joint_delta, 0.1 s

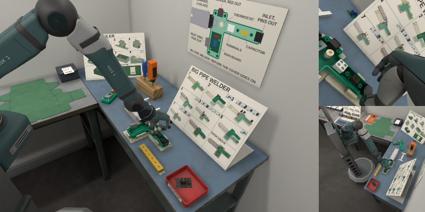R joints 68 51 105 -14 -14, 281 -538 870, -12 -8 -99, 54 -84 1, 17, tips 17 25 106, 17 69 108, 6 44 74. Torso joints 720. Base. Camera -374 -524 1520, 80 0 -61, 1 -100 1

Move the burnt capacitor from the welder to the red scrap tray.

R487499500504500501t500500500i499500500m500500500 B500500500
